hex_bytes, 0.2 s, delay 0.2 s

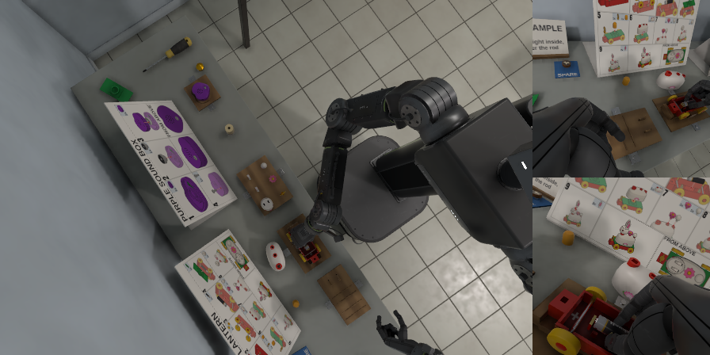R 134 1261 -110, 15 96 -22, -85 1 -53, 2, tips 13 29 104, 13 51 105, 6 38 53, -9 35 47, -18 35 43. L 367 1131 -316, -8 61 79, 82 -41 40, 23, tips 13 -15 104, 13 -65 105, 5 -36 62, -8 -34 55, -18 -33 50. Base. Camera 2058, 1 100 9, 100 -1 0

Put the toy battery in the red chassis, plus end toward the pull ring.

7FD802806800800800FE8800800800800800800800800800800800800800800800800800800800800800B6D800800800800800800800800800800800800800800800800800800
